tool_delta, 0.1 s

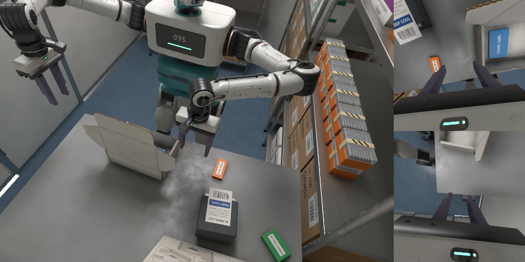R -420 549 582, 0 100 0, -34 0 -94, 43. L 40 668 476, 0 100 -1, -94 0 34, 81. Base. Camera 786, 6 77 64, 100 -7 0

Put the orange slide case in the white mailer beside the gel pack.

R500500500500500500500 L489446504501499500500 B500500500
